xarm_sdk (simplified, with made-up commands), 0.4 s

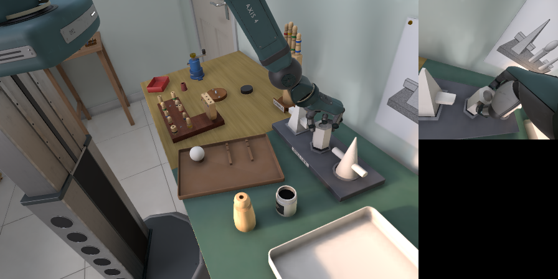R 703 -3 96, 2 12 -99, 98 -20 -1, 23, tips 15 20 124, 15 72 125, 6 44 63. Camera 434 -569 602, -8 76 -65, 98 -4 -17
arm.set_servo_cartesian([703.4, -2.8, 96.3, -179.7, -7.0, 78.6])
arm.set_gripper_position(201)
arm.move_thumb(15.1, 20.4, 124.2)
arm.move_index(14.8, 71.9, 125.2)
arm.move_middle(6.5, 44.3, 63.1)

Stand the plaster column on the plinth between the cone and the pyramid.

arm.set_servo_cartesian([703.6, -2.9, 87.0, -179.8, -7.0, 78.6])
arm.set_gripper_position(66)
arm.move_thumb(16.3, 39.8, 120.0)
arm.move_index(17.4, 52.2, 120.2)
arm.move_middle(6.5, 44.4, 63.1)
